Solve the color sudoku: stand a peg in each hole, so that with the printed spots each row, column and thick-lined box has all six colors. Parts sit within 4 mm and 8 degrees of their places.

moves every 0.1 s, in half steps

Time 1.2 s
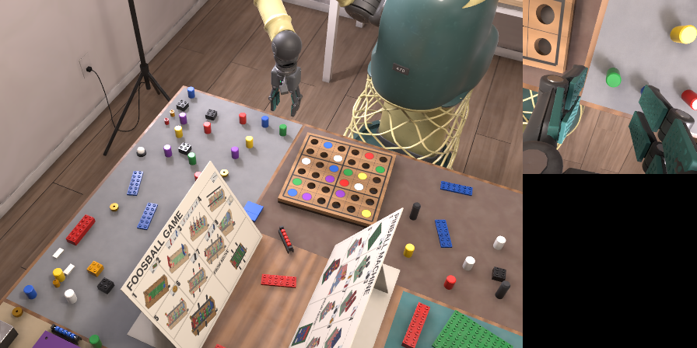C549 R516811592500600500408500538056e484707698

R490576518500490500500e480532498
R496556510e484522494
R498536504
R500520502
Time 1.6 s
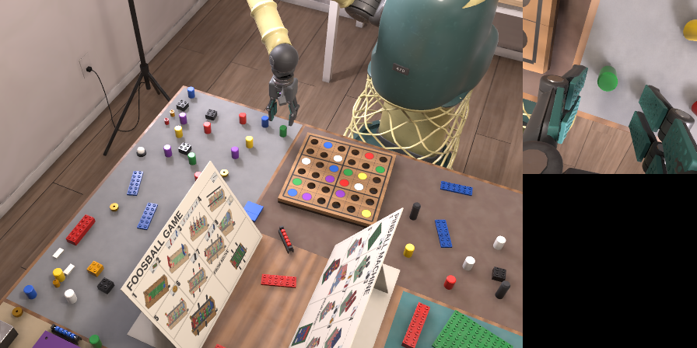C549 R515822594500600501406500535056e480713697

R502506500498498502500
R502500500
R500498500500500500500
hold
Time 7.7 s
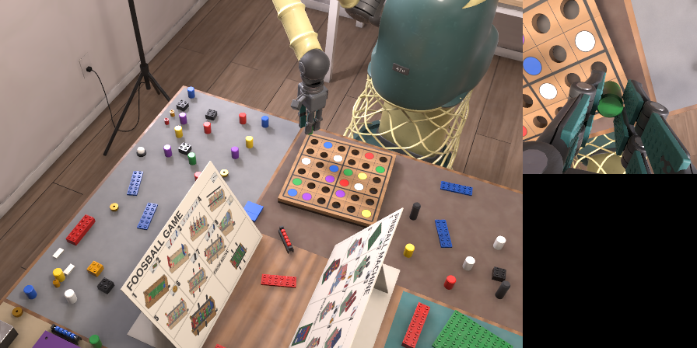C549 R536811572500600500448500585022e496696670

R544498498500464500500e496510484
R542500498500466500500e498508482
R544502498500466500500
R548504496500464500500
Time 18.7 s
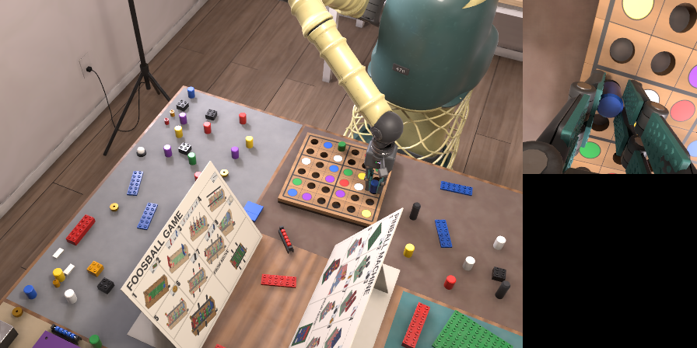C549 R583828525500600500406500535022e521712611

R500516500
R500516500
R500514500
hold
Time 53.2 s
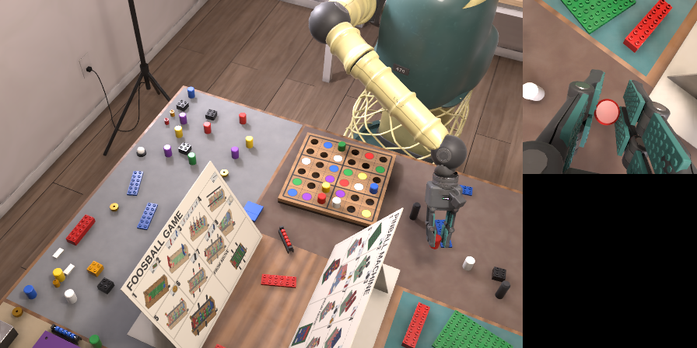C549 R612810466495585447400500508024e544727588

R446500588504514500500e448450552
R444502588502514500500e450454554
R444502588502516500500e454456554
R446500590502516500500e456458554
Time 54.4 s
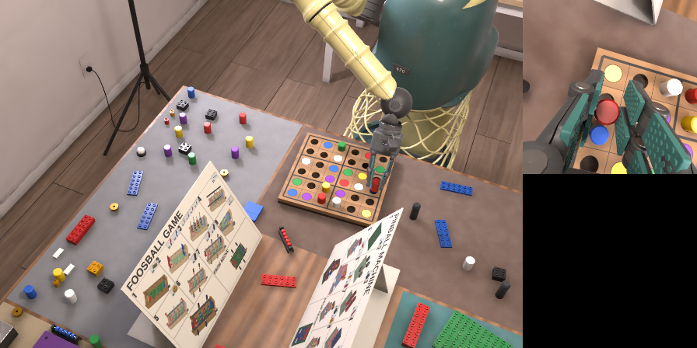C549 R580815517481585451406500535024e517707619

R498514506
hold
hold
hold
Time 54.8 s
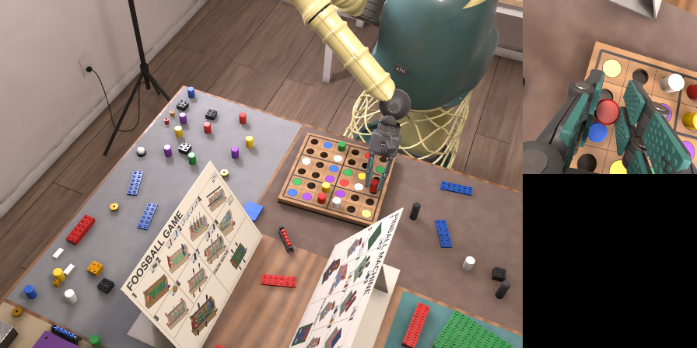C549 R580817518481585451406499535024e517707619

R496512488
R492524478
R492530478
R494528484e496524482
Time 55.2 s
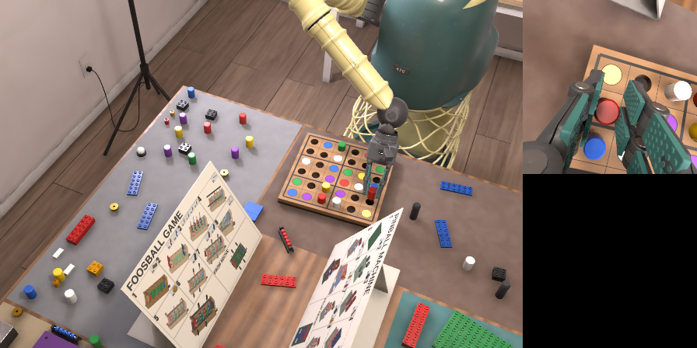C549 R578822514481585452406499535024e517710616

R496522490
R498520496
R500518500
R500516502
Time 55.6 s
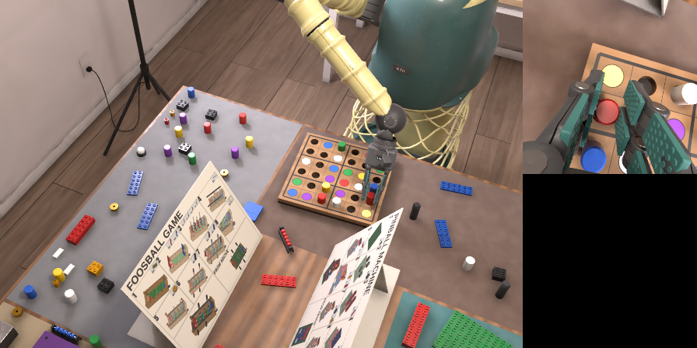C549 R578826513481585451406499535024e517713614

R500516502
R500514500
hold
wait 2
R500500500
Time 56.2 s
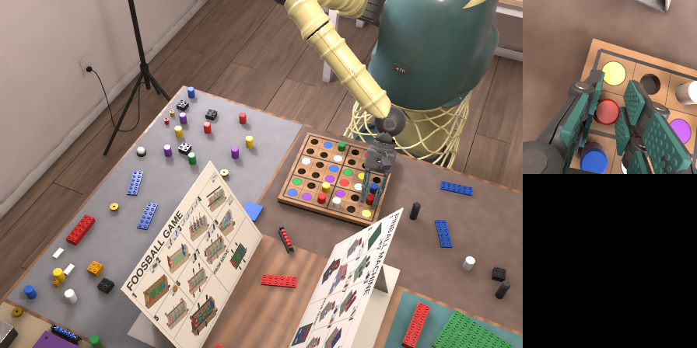C549 R578829513481585451406500535024e517714613

R500500500500500500510
hold
hold
hold
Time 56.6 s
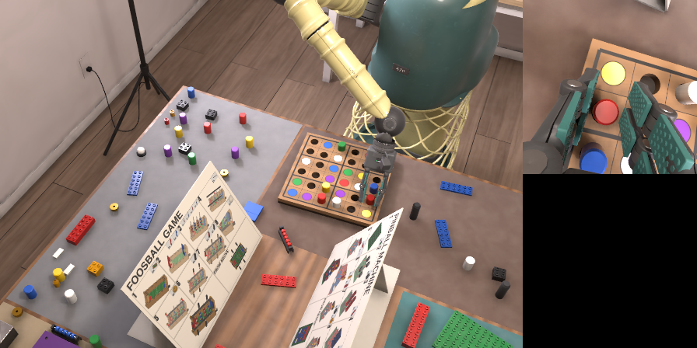C549 R578829513481585451406500535034e517714613

R502496500
R502480500
R502460500
R510440494500498500500e502476518
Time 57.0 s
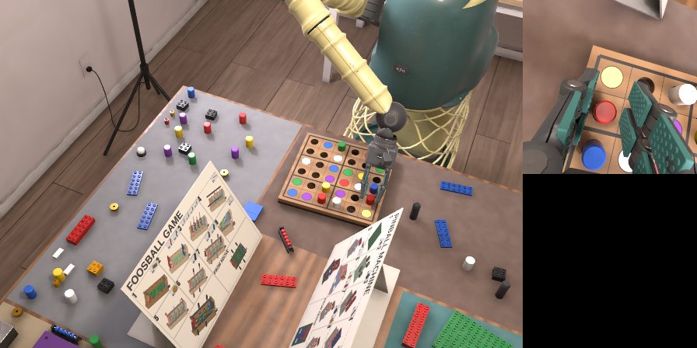C549 R578823513481585451406500535034e517712614

R524434484500496500522e510476512
R546442468500494500500e530482490
R566454452500492500500e544492468
R580472442500490500500e554504452
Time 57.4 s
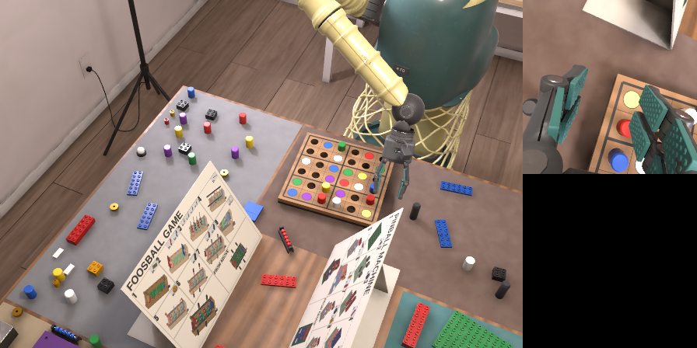C549 R590811505484585451405500530056e523708613

R584488440500490500500e560514446
R586496440498490500500e560520444
R588498438498488500500e560524444
R586500438498488500500e562526446
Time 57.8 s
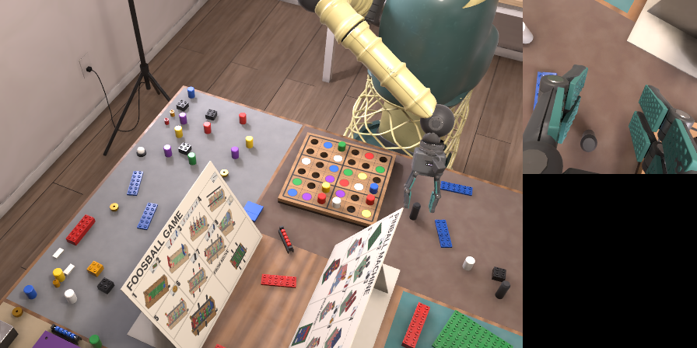C549 R609810491488586450402499522056e536712600

R586502438498490500500e562530448
R586500438498490500500e564532450
R586504440498490500500e566536452
R584512440498490500500e566540454
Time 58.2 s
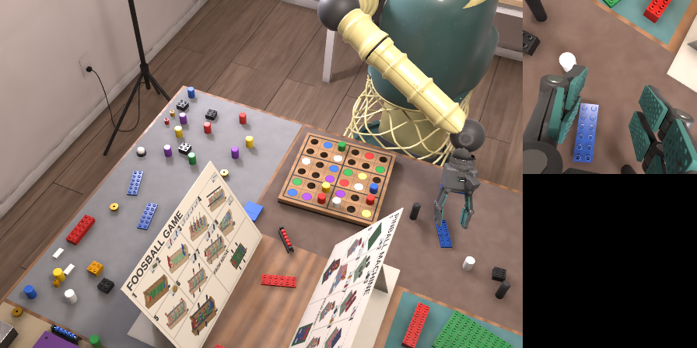C549 R628811478492585449401499515056e551719589

R580520442498490498500e566544454
R564532452498492498500e556542462
R546540466e542540470
R526536482498498500500
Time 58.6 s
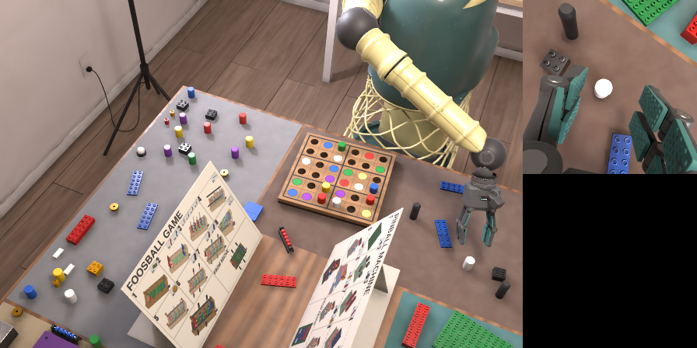C549 R641818468495586449401500510056e563729580

R510528492498498500500
R500514498
hold
hold
hold
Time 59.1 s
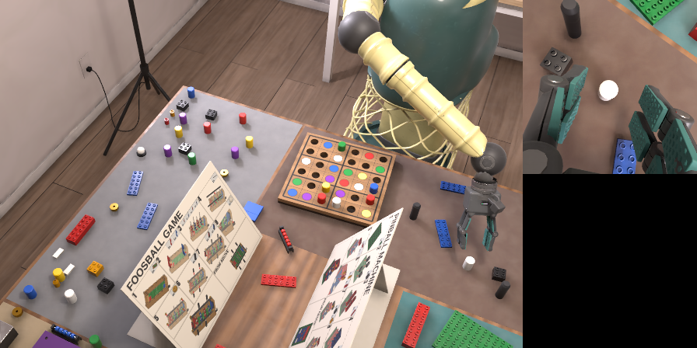C549 R641821468495585448400500509056e565731579

R496510484500500500486
R494524468
R496536466
R498538474e510536484
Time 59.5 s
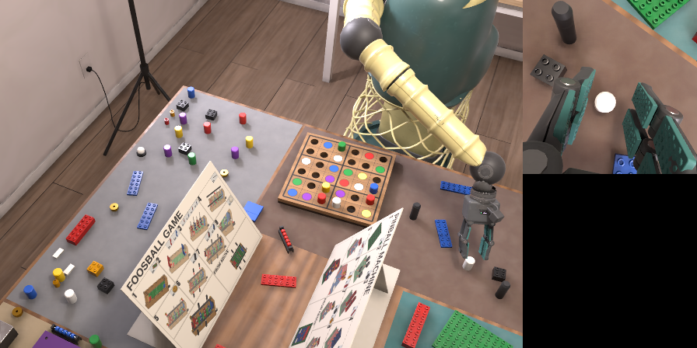C549 R641826462495585448400500509042e567736576

R498530486e504528488
R498526494e502518494
R500518498
R502512500
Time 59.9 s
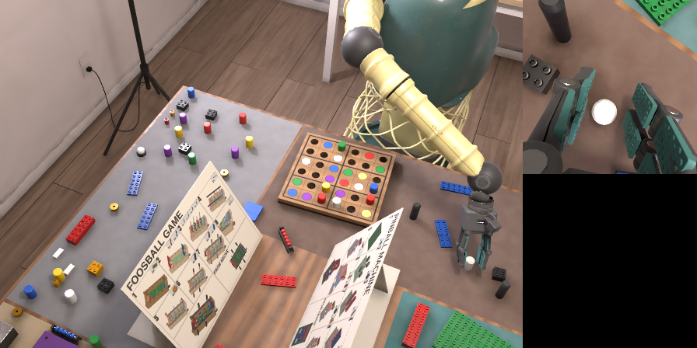C549 R640831460495585448400500509042e568740574

R500506500
hold
hold
R500500502500500500475
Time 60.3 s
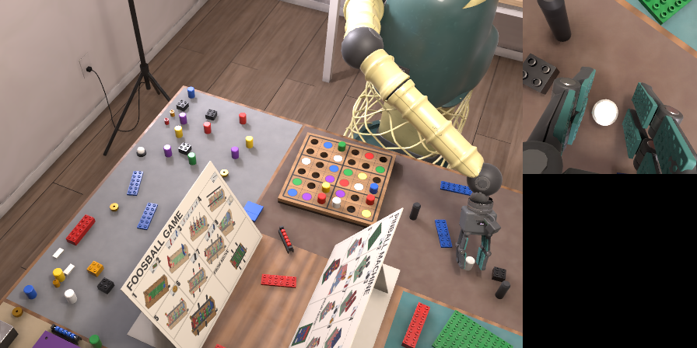C549 R640832460495585448400500509042e568741574

hold
R500498500
hold
R500496500
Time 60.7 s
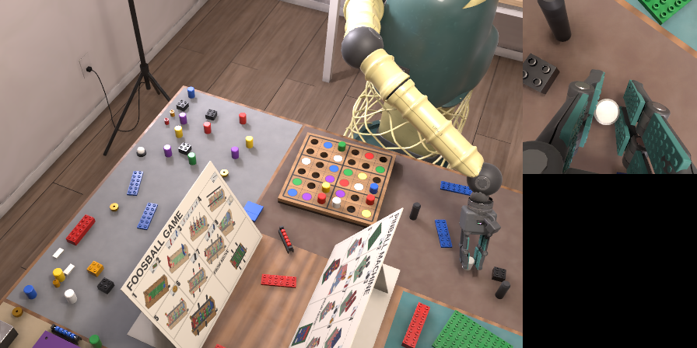C549 R640832460495585448400500509024e568741574

R500480500
R500460502500500500492
R498438506e492470512
R494424514500502500500e484460518
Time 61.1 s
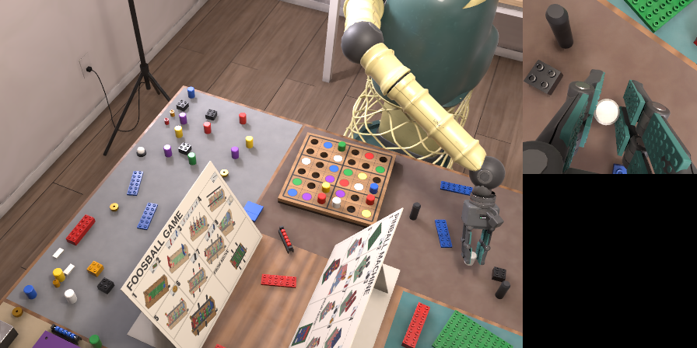C549 R640824461495585448400500509024e567736576

R484428536500504500500e472448526
R474442558500504500500e460438536
R464462578500506500500e450436544
R460478590502506500500e446440546
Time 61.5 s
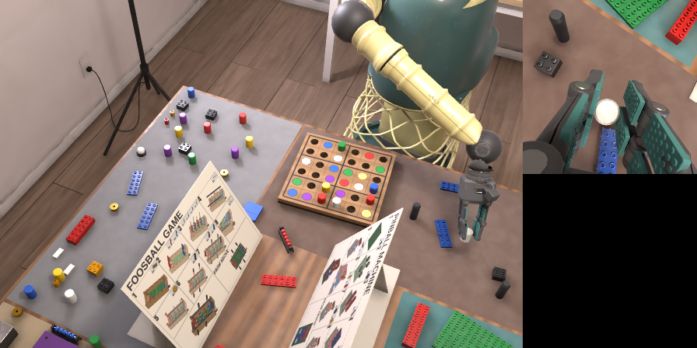C549 R635811473493585447401500513024e559723584

R458490596502506500500e448446548
R456496596502508500500e450450548
R456502598504508500500e454454548
R456502596504508500500e456458548
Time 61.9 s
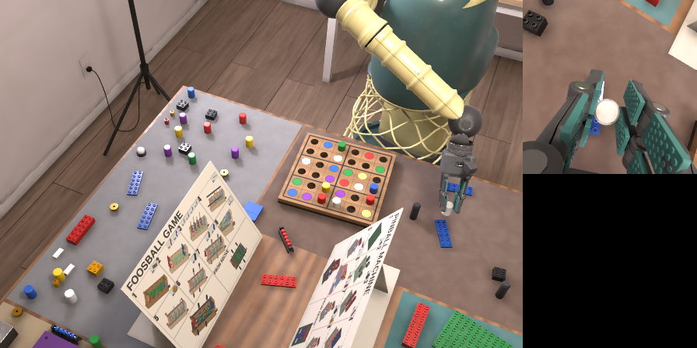C549 R626810494491585448402500518024e548711595

R458502596502510500500e458462548
R458502596502510502500e460462550
R456502598502508502500e460464552
R456502598502508500500e460466554
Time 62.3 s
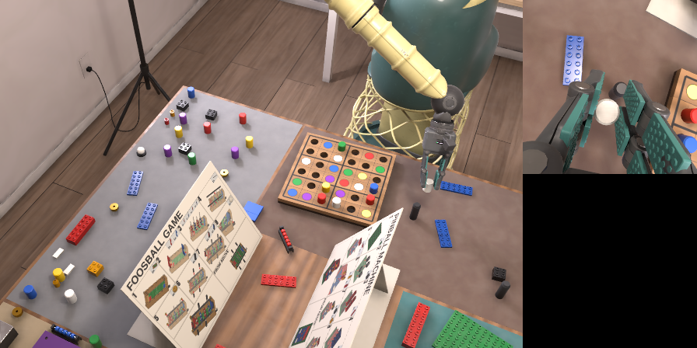C549 R616810515487585448403500524024e539702607

R456502596502508500500e462468554
R456502596502508500500e462472554
R456502596502508500500e462474554
R456504596504508500500e464478554
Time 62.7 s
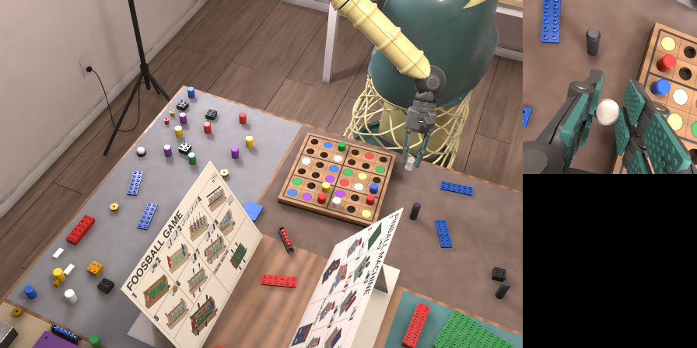C549 R607810536485585449404501530024e530696619

R458508596504508500500e464482554
R460514592502506502500e466488548
R464522578502506502500
R472528562
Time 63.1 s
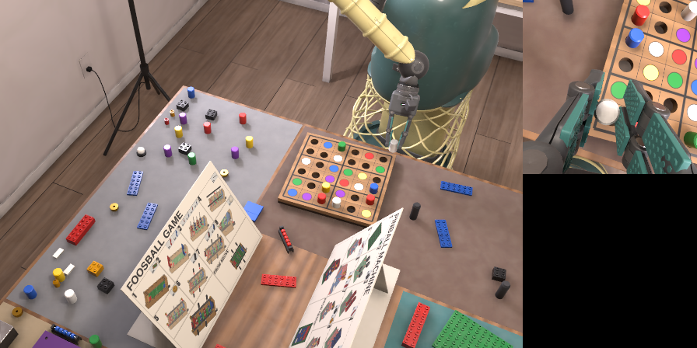C549 R598812556482585450406500534024e522693629

R484528538502502500500
R492524518
R498514506
R500506502
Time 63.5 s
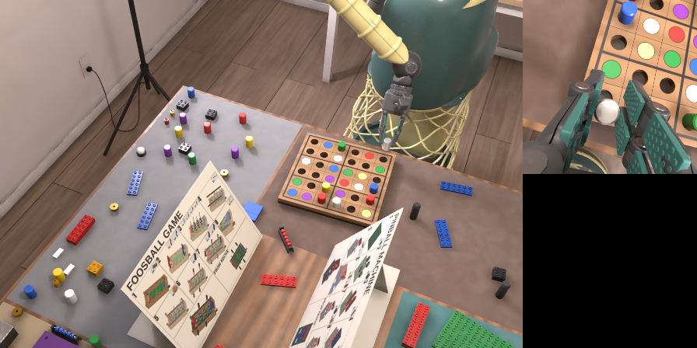C549 R596817561482585451406500535024e521694630

hold
R500500500
R500502498
R498512488
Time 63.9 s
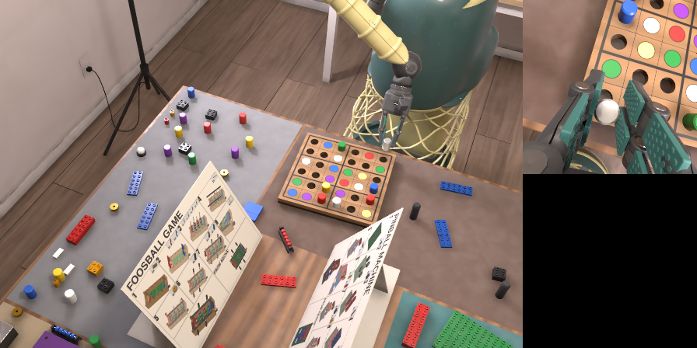C549 R596818561482585451406500535024e521694629

R494522480
R492526478e494524476
R494526482e494524476
R498524490e498518482
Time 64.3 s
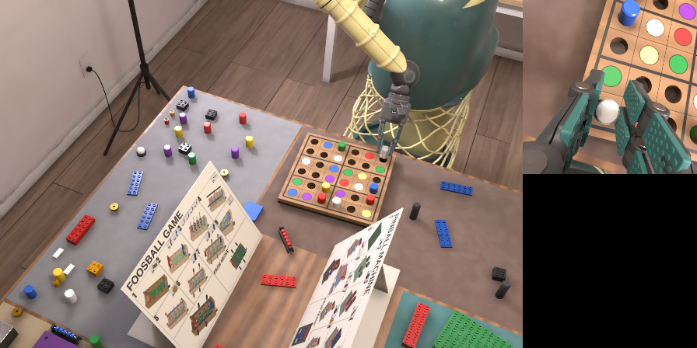C549 R594823557482585451406500535024e520698625

R500520498
R500516500
R500514500
R500516500
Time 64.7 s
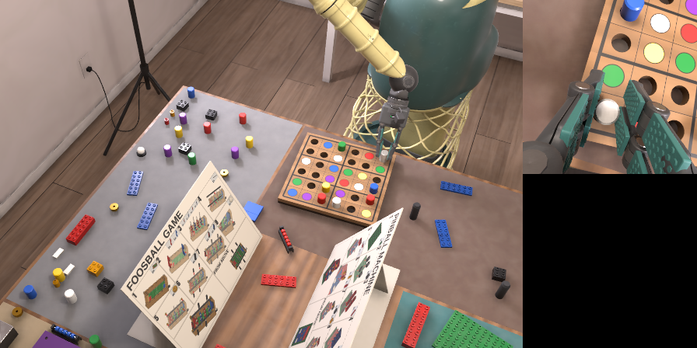C549 R594827556482585451406500535024e520701622

R500514500
R500508500
hold
hold
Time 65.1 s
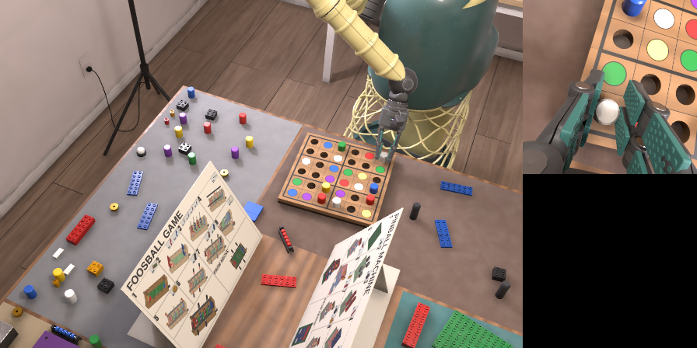C549 R594829556482585451406500535024e520702621

hold
R500500500500500500510
hold
hold
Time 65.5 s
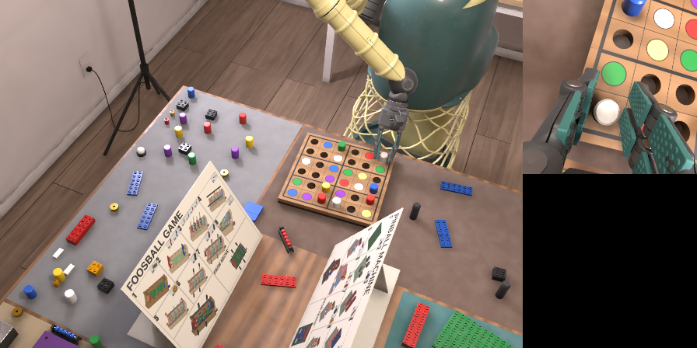C549 R594829556482585451406500535034e520702621

hold
R502488500
R502466500
R492446504500500500522
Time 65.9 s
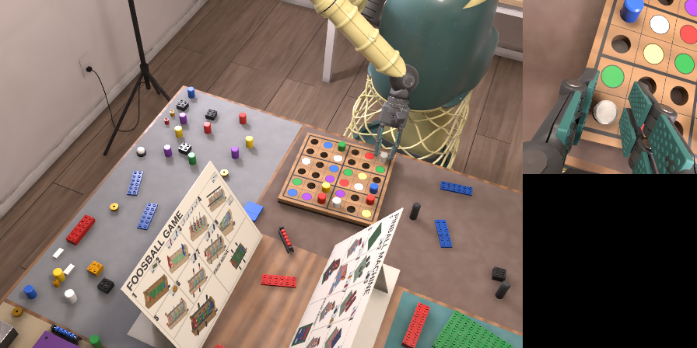C549 R594824556482585451406500535034e520700623

R480432512502500500500e476464566
R458434524504498498500
R430448536506498498500
R410466546508498498500e426498612
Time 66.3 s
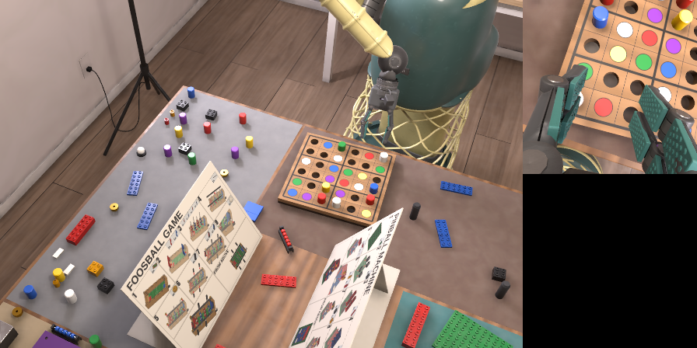C549 R582811563483587454406500534056e512693642

R404482550508498498500e420516614
R402494550508500498500e424526612
R400500550510500498500e428530614
R400500552510498498500e436534616
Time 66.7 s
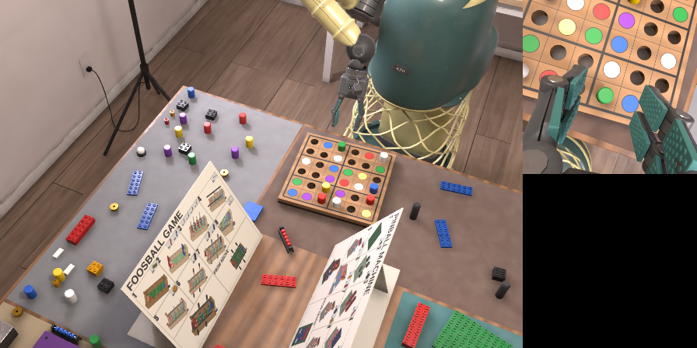C549 R561810574486590459405500532056e495699667

R400500552510498498500e442540618
R400502552510498498500e448546616
R400500552510498498500e456550616
R400500552512500498500e464554612
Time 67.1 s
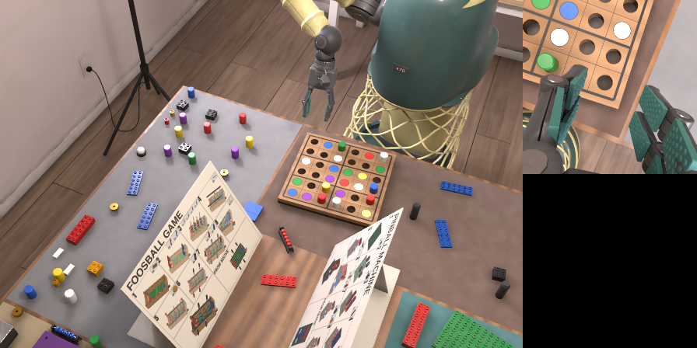C549 R539810586490593465405501530056e483709694

R400500552512500498500e470558608
R400500550512498500500e474560600
R398500552512498500500
R400502552512498498500
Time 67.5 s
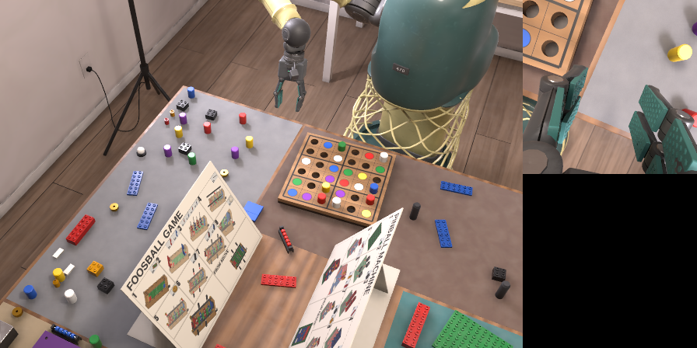C549 R517810597493596473404501529056e477723718

R400500552512498498500e490562586
R398500552512498500500e494562576
R398500552512500500500e498558566
R400500552512500500500e500554558
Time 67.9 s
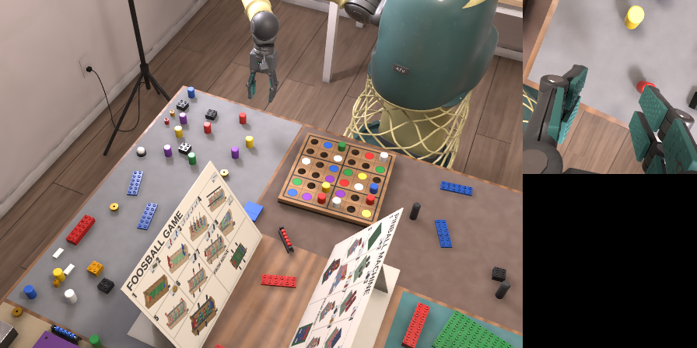C549 R496810609496598480404501527056e475738736

R400500552512498500500e502550550
R400500552512498500500e502548544
R400500552512498500500e502546536
R398500552512498500500
